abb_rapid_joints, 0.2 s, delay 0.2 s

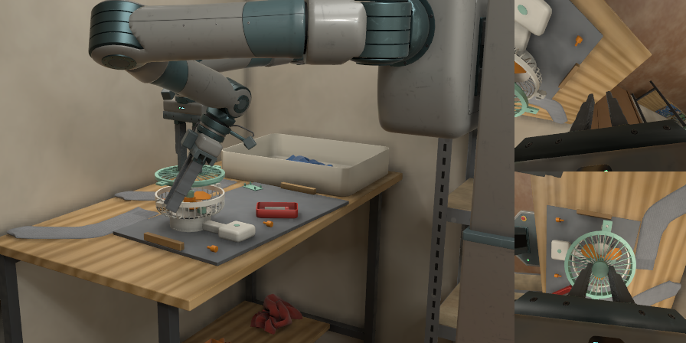R joints 81 7 -92 76 82 -85 -18, 647 47 162, 0 0 -100, 100 -4 0, 38. L joints 91 35 -120 128 54 -92 -33, 527 252 142, 34 37 -86, -73 68 1, 29. Torso joints 785. Base. Camera -400 1298 569, 54 -80 -25, -83 -56 0
T_ROB_R: MoveAbsJ [81.4,6.8,-91.6,76.0,82.0,-85.2,-18.0], vmax, fine, tool0;
T_ROB_R: g_MoveTo 38.4;
T_ROB_L: MoveAbsJ [91.0,35.0,-119.9,127.7,54.3,-91.9,-33.4], vmax, fine, tool0;
T_ROB_L: g_MoveTo 29.5;
Set_torso [785.5];
Set_base [0.0,0.0,0.0];

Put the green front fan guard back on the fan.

T_ROB_R: MoveAbsJ [80.6,6.6,-92.1,75.1,81.4,-84.3,-18.6], vmax, fine, tool0;
T_ROB_R: g_MoveTo 28.4;
T_ROB_L: MoveAbsJ [90.9,35.0,-119.9,127.6,54.3,-91.9,-33.4], vmax, fine, tool0;
